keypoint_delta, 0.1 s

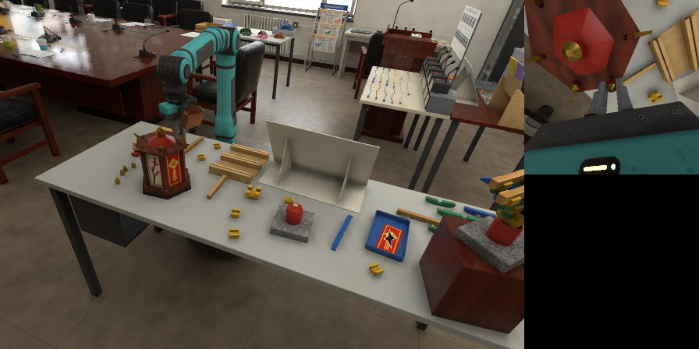R -258 503 975, 0 100 0, 68 0 73, 17. Camera 1518, 4 56 83, 100 -7 0

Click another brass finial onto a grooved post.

R500513500512500511489500487
